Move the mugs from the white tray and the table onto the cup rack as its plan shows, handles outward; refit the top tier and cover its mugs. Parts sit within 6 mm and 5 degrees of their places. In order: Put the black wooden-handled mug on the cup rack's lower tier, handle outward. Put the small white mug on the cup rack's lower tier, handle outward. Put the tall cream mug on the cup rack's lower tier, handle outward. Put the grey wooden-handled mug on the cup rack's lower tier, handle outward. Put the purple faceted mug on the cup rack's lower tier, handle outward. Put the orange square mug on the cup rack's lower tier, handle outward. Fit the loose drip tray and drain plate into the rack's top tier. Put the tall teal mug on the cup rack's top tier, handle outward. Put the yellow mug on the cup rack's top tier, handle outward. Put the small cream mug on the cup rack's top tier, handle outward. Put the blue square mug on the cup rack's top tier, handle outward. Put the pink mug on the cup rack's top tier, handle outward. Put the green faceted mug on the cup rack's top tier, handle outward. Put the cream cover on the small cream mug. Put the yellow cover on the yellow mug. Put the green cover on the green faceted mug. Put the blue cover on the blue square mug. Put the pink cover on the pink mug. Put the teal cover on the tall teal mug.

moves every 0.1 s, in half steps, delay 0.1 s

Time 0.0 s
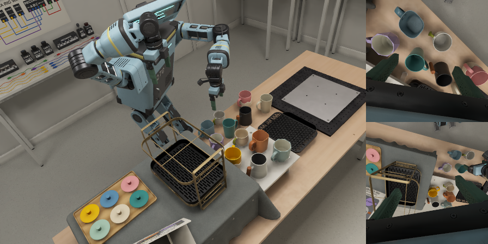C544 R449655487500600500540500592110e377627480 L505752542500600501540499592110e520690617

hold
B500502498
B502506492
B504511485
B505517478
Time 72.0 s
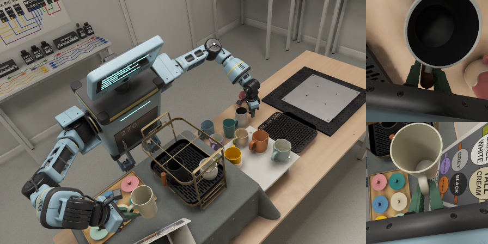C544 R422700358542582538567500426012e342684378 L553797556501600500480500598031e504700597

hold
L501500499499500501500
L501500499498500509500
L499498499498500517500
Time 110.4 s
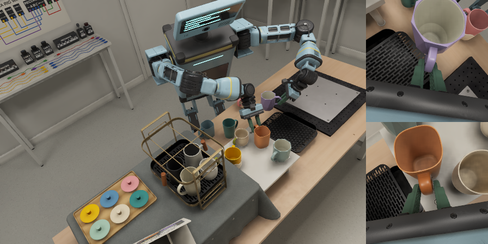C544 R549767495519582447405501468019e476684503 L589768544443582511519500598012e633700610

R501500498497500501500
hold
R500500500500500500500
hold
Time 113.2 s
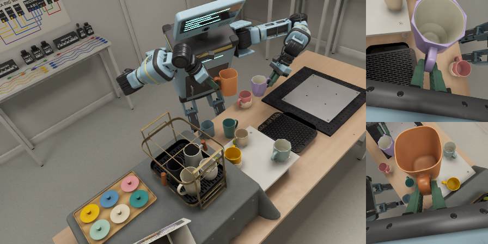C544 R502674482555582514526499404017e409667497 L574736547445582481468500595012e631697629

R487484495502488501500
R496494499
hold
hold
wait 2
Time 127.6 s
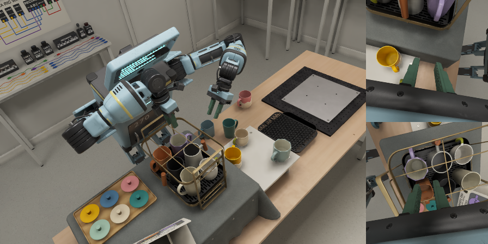C544 R457685442514599497564489424025e385653409 L496718482457582462433499574031e535685577

B502532499
B503534499
B503535498
B503536498
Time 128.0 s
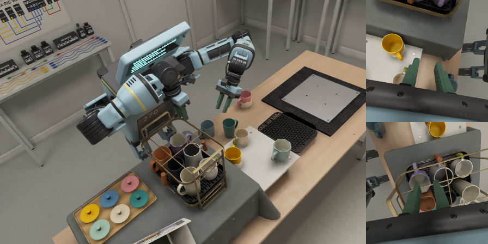C544 R468685451514599497564489424025e396653417 L507718490456582462433499575031e547685585

B503537498
B503538499
B502539499
B502539498
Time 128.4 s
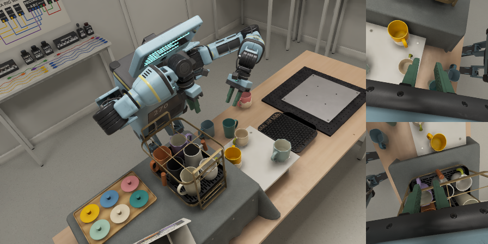C544 R480685460514599497564489424025e408653427 L520718499456582462434499575031e560685594

B503539498
B503540498
B503541498
B503540498
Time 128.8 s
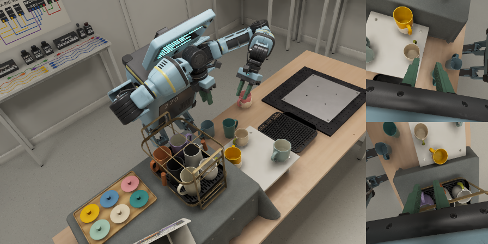C544 R494685470514599497563489423025e422653438 L533718509456582463434499575031e574685603

B503540498
B503540498
B503539499
B503539499
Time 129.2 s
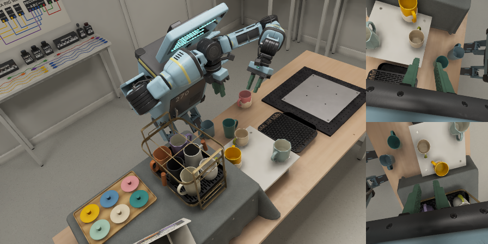C544 R509685482514599497563489423025e438653451 L549718520456582463435499576031e592685615

B503539498
B503538498
B503537498
B503535499
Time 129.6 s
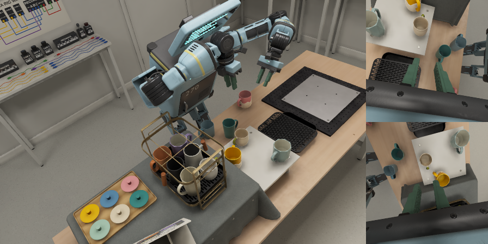C544 R521685490514599497562489423025e448653458 L561718528456582463435499576031e603685622

B502534499
B502533498
B502532498
B502531499
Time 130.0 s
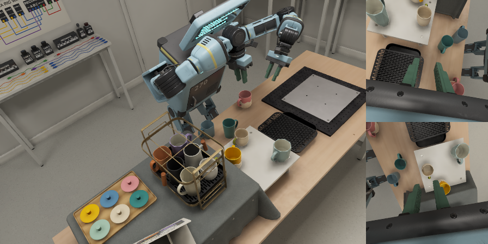C544 R533685499514599497562489422025e460653467 L573718537455582463435499576031e615685631

B502529499
B503527499
B502525499
B502524499
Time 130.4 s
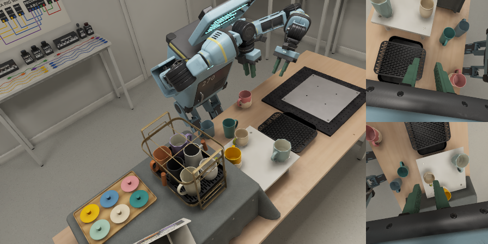C544 R543685506514599497562489422025e470653475 L584718544455582463436499577031e626685638

B502522499
B501520499
B501517499
B501515499
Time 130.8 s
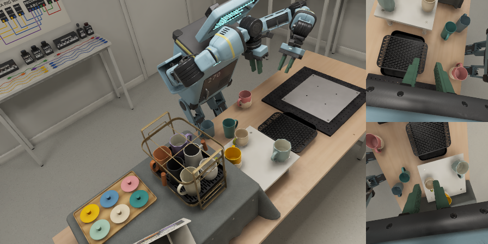C544 R551685512514599497562489422025e478653480 L592718549455582464436499577031e634685643

B501513499
B501511500
B501509500
B500506500
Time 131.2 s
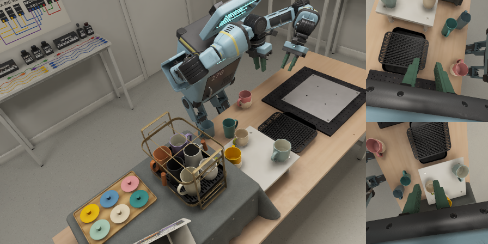C544 R556685515514599497561489422025e482653484 L596718552455582464436499577031e639685646

B500504499
hold
hold
hold
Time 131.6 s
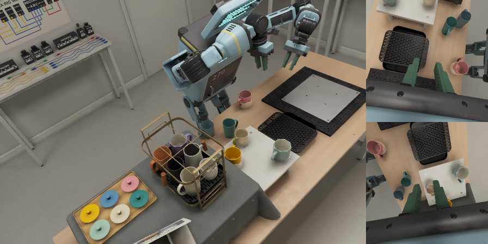C544 R557685516514599497561489422025e484653485 L597718553455582464436499577031e641685647

R501512506 L503510497502494504500
R503526513 L506524492506486508504
R505550522 L514544486513474516500
R506572533 L519564480518462522505
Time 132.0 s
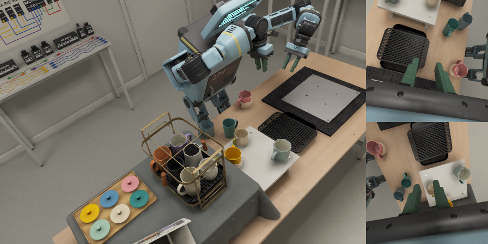C544 R557689518514599497561489422025e484653484 L598721552454581463431494572035e641686647

R509594543 L524580473521452528500
R509606549500498500500e534528497 L527588470523448532504
R510610552e537528499 L527592470526446534500
R508612553e544532503 L527594470528446536504e505524478
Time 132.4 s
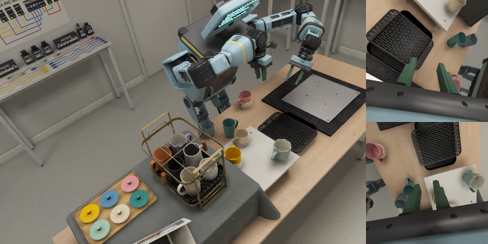C544 R559710527513599497562489422025e490659483 L604739546451577459415466540042e642692645

R508612553e552536506 L525592469528448536500
R510612552 L527590467528448536504
R510612552 L528592469529450537500
R510612552 L527592470529450537503
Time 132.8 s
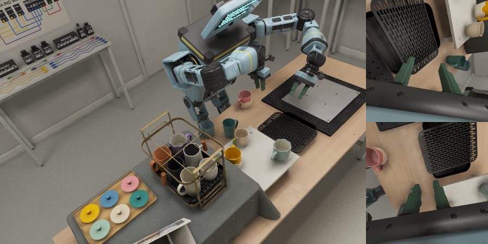C544 R561735539513599497562489422025e501667484 L609759540447572456421439496050e643698639

R510612552500498497500 L524584473526454534500
R510610552e561552529 L522570476523462529500
R506596546e554548531 L514550483516474521500
R507578536e543546527 L509530489508484512500
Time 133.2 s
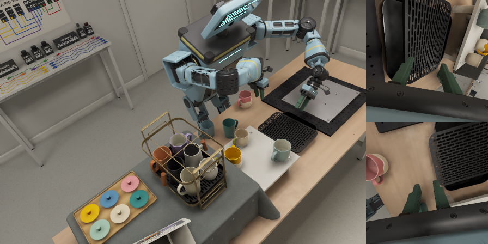C544 R563759550514599497562489422025e515679490 L614776534444568452445426461053e643707631

R504558527e529538518 L504514495505492504500
R503534515e519524515
R501518508e509512508 L500502500500500500500
L500500500
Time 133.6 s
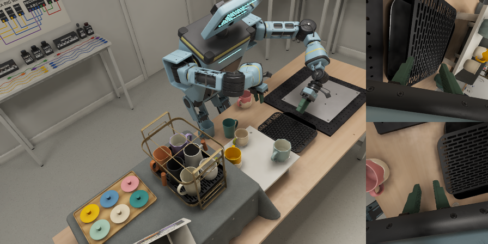C544 R564770555514599497562489422025e522686494 L615779533444567451449426456053e643709629

hold
hold
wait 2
L498514499
L497530497
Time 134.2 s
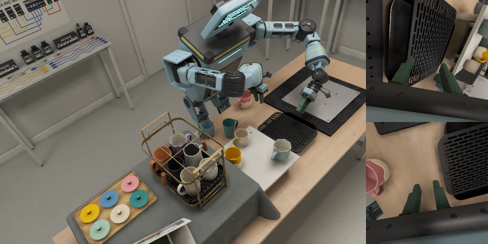C544 R564770555514599497562489422025e522687495 L615779533444567451450426456053e643709629

L497548495
L496558492
L490554490
L486544489
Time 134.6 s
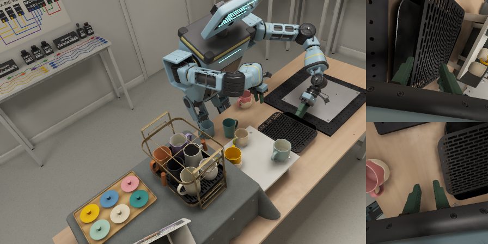C544 R564770555514599497562489422025e522687495 L614789532444567451450426456053e642715626

L483534486
L481526485
L481520485499500502500
L486516489497500503500
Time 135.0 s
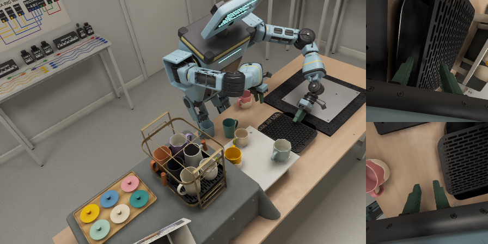C544 R564770555514599497562489422025e522687495 L611796529444567451450426456053e640720621

L492506491494500508500
L494498495490500512495
L497488497489500514500
L498480499487500516491
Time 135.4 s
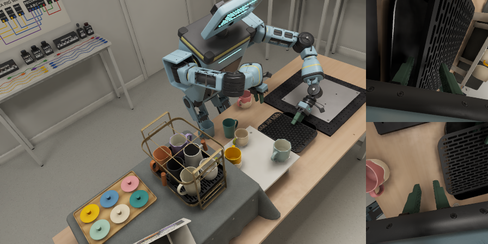C544 R564770555514599497562489422025e522687495 L608798527440561448454421460048e638725621

L500474500484500520500e493522518
L500474500478500524490e490530518
L502472501474500528500e486538517
L503472503475500531495
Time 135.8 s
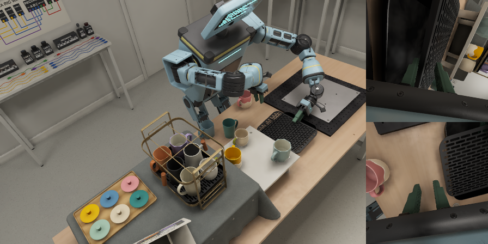C544 R564770555514599497562489422025e522687494 L608793527432545442466411470029e637730625

L503474503480500525500
L502484501485500516476
L500492500491500508500
hold
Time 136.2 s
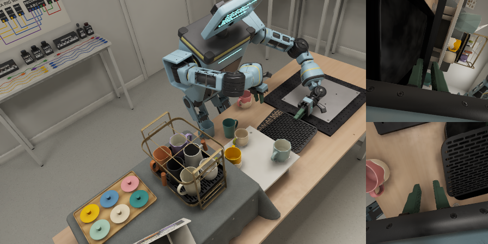C544 R564770555514599497562489422025e522687494 L609788527426523436483403485010e634737627

hold
hold
hold
L500494500
L500486500
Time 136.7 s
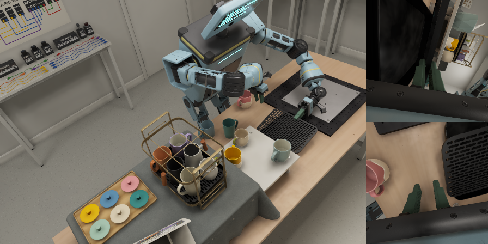C544 R564770555514599497562489422025e522687494 L609787527426521436484402486009e634737627

L506472505
L514462511
L526450521
R501502498 L541444536
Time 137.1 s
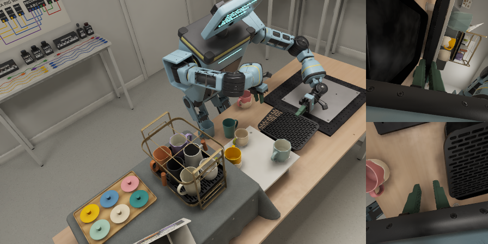C544 R564770555514599497562489422025e522687494 L612779530426522436483402486009e636733631

R508508491 L558444550503500497500
R516518480 L572448561509500492500
R532534461 L584452568514500486500
R544548446 L587460571516500480500
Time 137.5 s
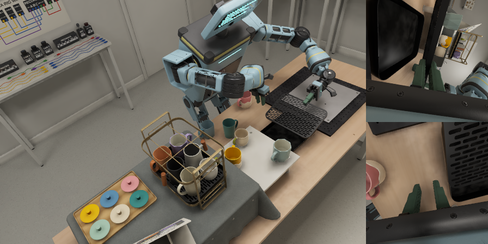C544 R567773552514599497562489422025e522688494 L625769540428528437479404481009e639725639

R549554440500498500500 L593464573519500477500e508440538
R548552441 L596464576523500475500
R537540455500500500500 L595464577524500473500
R524526471 L595464577521500474500
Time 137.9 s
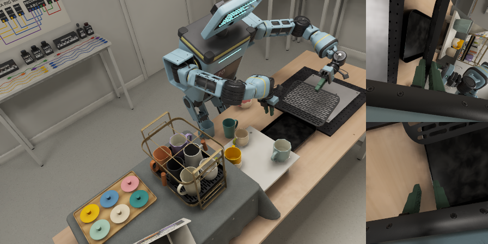C544 R577784539513599497562489423025e521696492 L645761557435551444462414466009e640712648

R511510486 L587468568519500477500
L573474557518500481500
L549482538511500486500
L531488522508500491500
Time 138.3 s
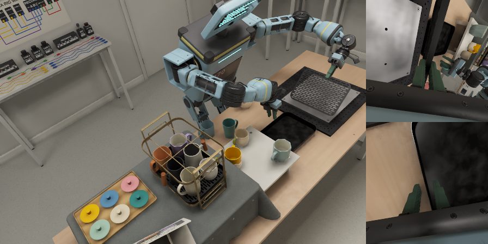C544 R579786537513599497562489422025e521699492 L662755571445568452449427455009e640706652

L514494511
hold
hold
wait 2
R499512502
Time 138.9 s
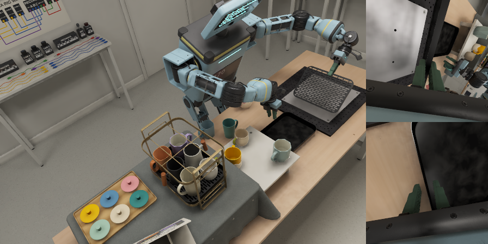C544 R579786537514599497562489422025e521699492 L665754573446571454447429453009e640704652

R496528502
R495544503
R497552503500502500500e510528510
R500550503
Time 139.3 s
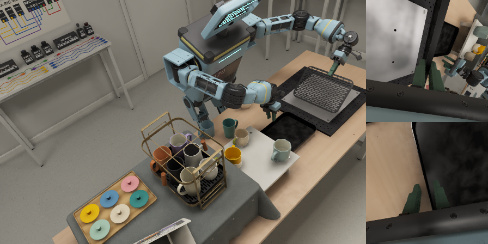C544 R579793537513599497562489422025e522704493 L665754573446571454447429453009e640705652

R503540500
R503528500
R501518498
R500508500
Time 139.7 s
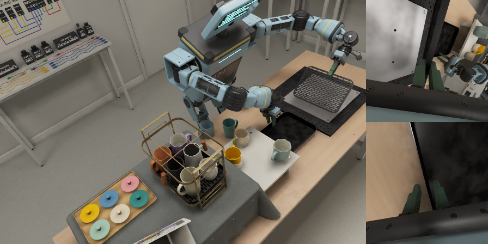C544 R579801537513599497561489422025e523708494 L665754573446571454447429453009e640705652

hold
hold
R500500500500500500475
hold
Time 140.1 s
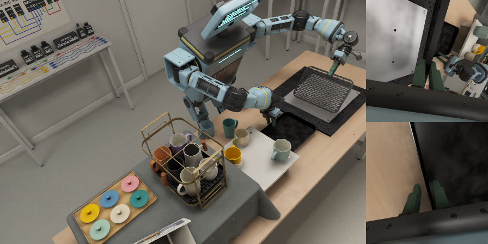C544 R579802537513599497561489422025e523708495 L665754573446571454447429453009e640705652

hold
hold
hold
hold
R500494500 L497486497497500503500
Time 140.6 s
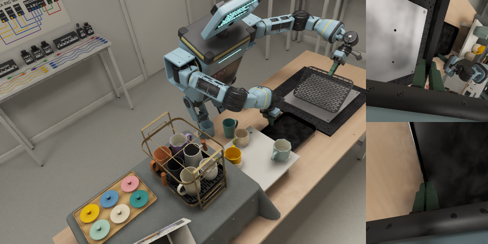C544 R579802537513599497561490422001e523708495 L665754573446571454447429453009e640705652

R500484500 L494470498496500505500
R500462500 L490446497491502508500
R500442500 L484422495487502513500
R501418498 L478398492486500517500e498478509
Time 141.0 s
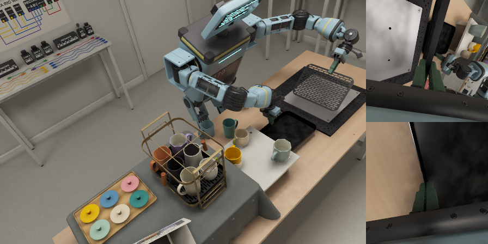C544 R579798537513599497562490422001e522706494 L663748572444567452449426456009e640704653

R500402500 L475382493484502520500e499476507
R500392500 L474374491482502522500e499480504
R495392496 L474378491482502522500e500484503
R495378491e473422489 L476370491480502522500
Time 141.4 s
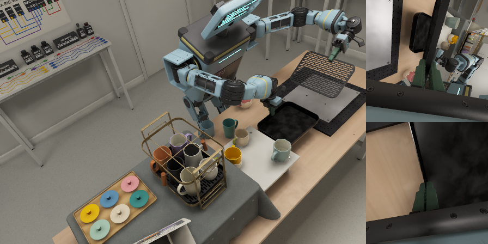C544 R579778537513599498562490422001e520694491 L658724571435553446460415465009e640700655

R484382487e468424489 L475374493482502522500
R483374483 L475370493482502522500
R474378481 L476382491482502522500
R475372477 L478390492484502520500
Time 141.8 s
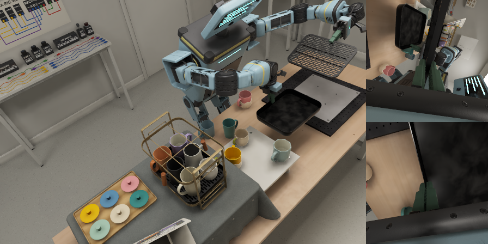C544 R576752535513599497562490422001e513678488 L653696569427534441474406478009e640695654

R473374476 L484410495487500516500
R473372476 L490436497491500511500
R474372479 L493460499494500508500
R475374477500502500500e454444506 L496480499
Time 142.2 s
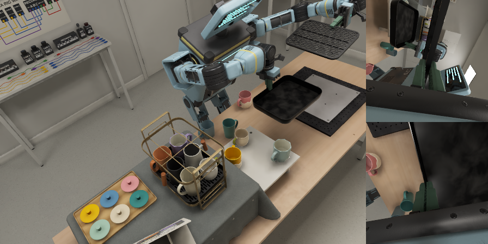C544 R570724530514599497562489422001e501665485 L649676568424520439484402487009e640692652

R473372476e454442512
R473372476
R473372476
R472376477
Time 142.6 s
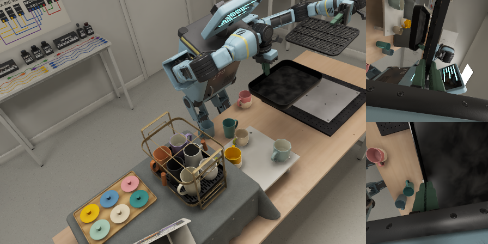C544 R564697525514599497562490422001e491654487 L649673568423518438486402489009e640692652

R474376479
R477388481
R480408484
R486434489e492474522
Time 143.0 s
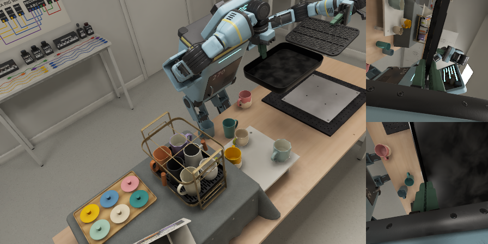C544 R557668520514599498562490422001e486644492 L649674568423518438486402489009e640692652

R494458492e495480516
R497480495
hold
hold
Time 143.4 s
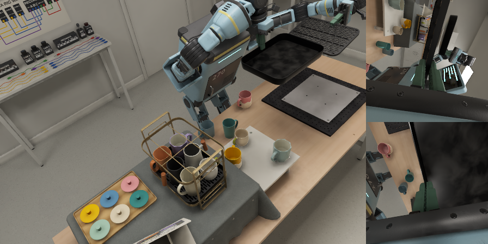C544 R556660518514599497562489422001e485642495 L649673568423518438486402489009e640692652

hold
hold
B500499500
B500497500
B500494500
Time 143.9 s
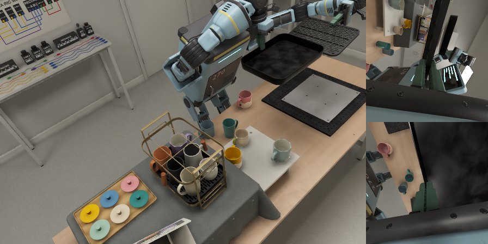C544 R556661518514599497562489422001e485642494 L649674568423518438486402489009e640692652

B499492500
B499490501
B499487501
B499484501
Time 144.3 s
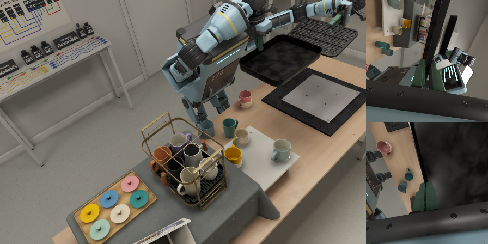C544 R553661516514599497562489422001e483642492 L646674566423518438486402488009e637692650

B499482500
B499481500
B498479501
B498477501
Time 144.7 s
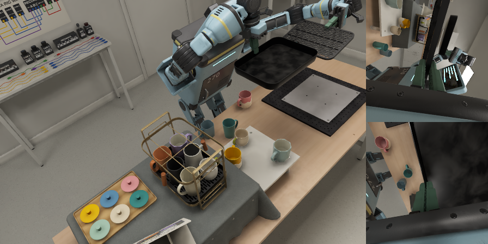C544 R547661512514599497562489422001e477642488 L640674562424518438486402488009e631692646

B498474501
B499473501
B498471501
B498469501
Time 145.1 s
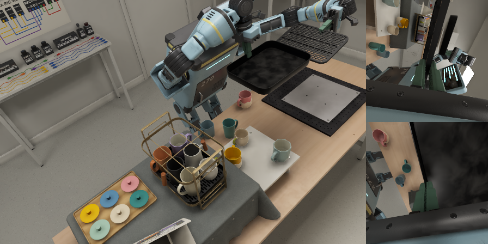C544 R537661505514599497562489422001e466642480 L630674555424518438486402488009e619692638

B498468501
B498467502
B498466502
B498465501
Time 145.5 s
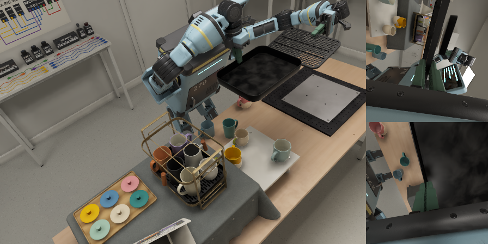C544 R526661497514599497563489423001e454642471 L618674547424518437486402488009e607692630

B497463501
B497462501
B497462502
B498462502
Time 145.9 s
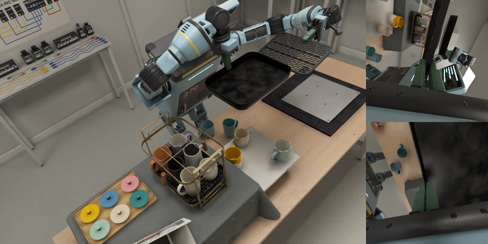C544 R515661489514599497563489423001e444642464 L607674539424518437486402488009e597692624

B498460502
B497460501
B497459501
B497460501
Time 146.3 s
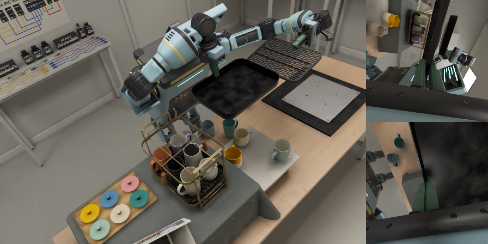C544 R502661479513599498563489423001e431642454 L593674530425518437486402488009e583692614

B497460502
B498460502
B498461502
B497461501
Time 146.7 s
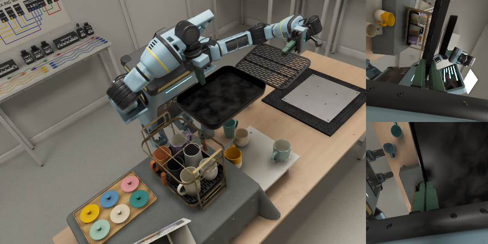C544 R487661469514599498564489423001e418642443 L579674520425518437486402488009e569692604

B497461501
B498462501
B498463502
B498465502
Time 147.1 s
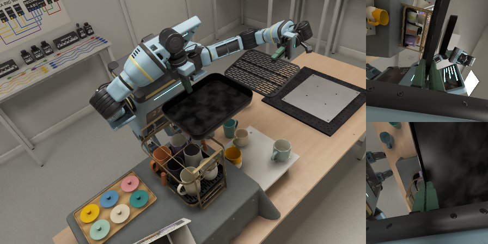C544 R474661459514599498564489424001e404642433 L566674511425518436486402488009e555692595

B498466501
B497467501
B497469501
B498471501
